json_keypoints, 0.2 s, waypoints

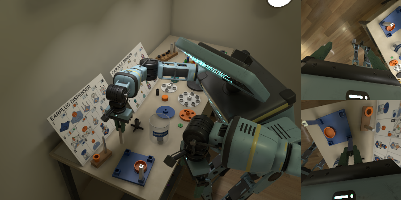R 569 -119 207, -1 -1 -100, 81 -59 0, 15. L 398 291 356, 0 -1 -100, 0 -100 1, 110. Base. Camera 635 709 1048, -19 -75 -63, -97 24 1
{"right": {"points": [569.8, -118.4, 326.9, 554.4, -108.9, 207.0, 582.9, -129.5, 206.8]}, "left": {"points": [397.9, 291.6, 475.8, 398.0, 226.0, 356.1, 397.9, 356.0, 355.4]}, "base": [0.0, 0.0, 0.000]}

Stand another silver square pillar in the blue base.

{"right": {"points": [606.5, -36.4, 305.8, 594.6, -28.7, 185.9, 616.5, -43.7, 185.7]}, "left": {"points": [398.2, 291.8, 475.3, 398.3, 226.8, 355.3, 398.2, 356.8, 355.3]}, "base": [-0.3, -0.3, 0.000]}
